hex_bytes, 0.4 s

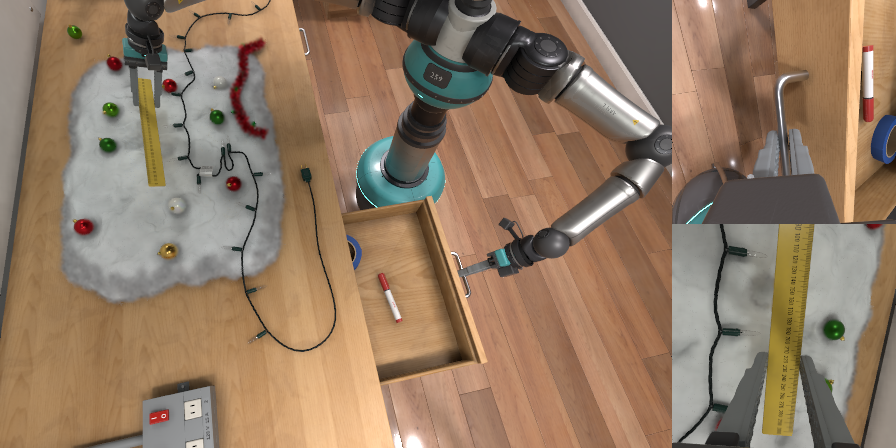R -422 680 580, -33 90 -28, -88 -41 -26, 33. L 380 901 224, -58 81 -11, -79 -59 -16, 10. Camera 935, 4 93 37, 100 -4 0

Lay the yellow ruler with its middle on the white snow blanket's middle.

7AC83E83B800800800B54800800800800800800FFF
